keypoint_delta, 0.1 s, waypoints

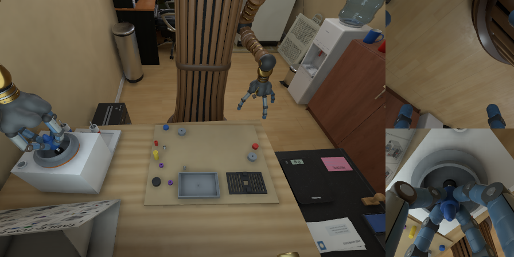R -446 482 346, 0 100 0, 6 0 100, 21, tips 0 -20 178, 20 0 178, 0 21 178, -20 0 179. L 422 740 841, 11 99 0, -97 10 -22, 195, tips 0 110 179, 110 0 179, 0 -110 179, -110 0 179. Base. Camera 1492, 3 76 65, 100 -4 0

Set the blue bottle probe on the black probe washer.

R500508500501501515500501486t500519489i472500482m500472482r529500481 L501500500 B500500500
